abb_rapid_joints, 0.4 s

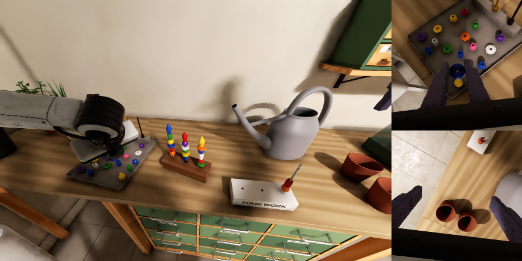R joints 155 54 -125 84 -58 115 -85, 392 -387 327, 0 0 -100, 94 34 0, 128. L joints 124 50 -118 129 -104 99 126, 439 318 124, 38 49 -79, 79 -61 0, 28. Torso joints 305. Base. Head 6 35. Camera 158 9 442, 81 9 -57, 10 -99 0
T_ROB_R: MoveAbsJ [155.0,54.4,-124.9,83.5,-57.9,114.8,-84.9], vmax, fine, tool0;
T_ROB_R: g_MoveTo 128.0;
T_ROB_L: MoveAbsJ [124.4,49.6,-118.0,129.1,-104.4,98.7,125.7], vmax, fine, tool0;
T_ROB_L: g_MoveTo 27.6;
Set_torso [305.4];
Set_base [0.0,0.0,0.0];
Set_head [6.0,35.0];

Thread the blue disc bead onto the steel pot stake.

T_ROB_R: MoveAbsJ [155.0,54.6,-125.0,83.8,-58.0,114.7,-84.8], vmax, fine, tool0;
T_ROB_L: MoveAbsJ [130.7,46.6,-110.3,131.3,-97.1,96.6,114.0], vmax, fine, tool0;
T_ROB_L: g_MoveTo 0.0;
Set_torso [306.5];
Set_base [-0.1,0.0,0.0];
